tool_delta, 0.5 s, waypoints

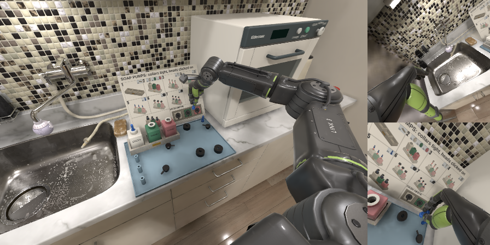R 49 388 593, -1 100 0, -34 0 94, 1, tips 15 37 123, 24 52 125, 6 55 125, -10 41 60, -21 40 54. L -532 134 19, 0 100 0, 47 0 -88, 96, tips 15 12 123, 21 -106 124, 4 -106 125, -13 -107 122, -28 -104 102. Base. Head -28 41. Camera 1402, 0 66 75, 100 0 0

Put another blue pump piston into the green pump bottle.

R621478493500500500499t500506498i499496499m500496498r499501497l500501497 L499499500500500500500 B500500500
